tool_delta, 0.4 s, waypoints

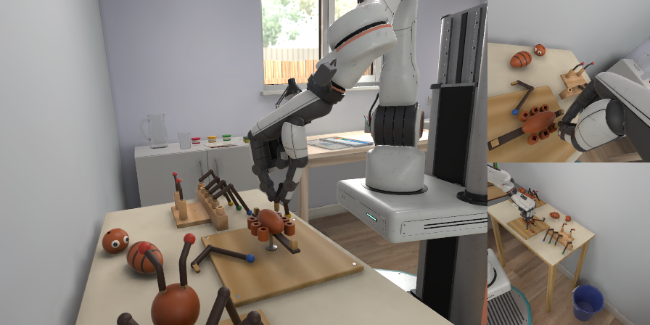R 57 177 537, 0 100 0, -83 -1 56, 0, tips 21 53 176, 23 80 178, 9 64 89, -14 61 80, -31 59 73. Base. Camera 992, -1 21 98, 100 5 0

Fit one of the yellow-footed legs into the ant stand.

R502501500500499501500t502517494i502484494m500500500r500500500l500500500
